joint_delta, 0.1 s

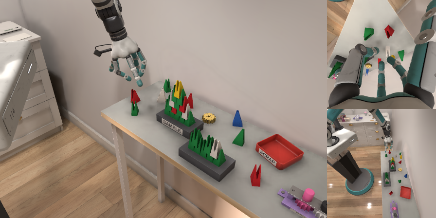R joints -57 50 96 -27 32 55, 428 448 142, 25 -7 -97, 88 42 20, 30, tips 0 -23 147, 113 -37 129, 13 19 147, -14 19 146, -112 -37 129. Torso joints 856. Base. Camera 352 -503 652, 16 80 -58, 98 -20 -2

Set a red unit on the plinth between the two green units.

R479565424500541387501t500500500i500500500m501500500r500500500l500500500 B500500500
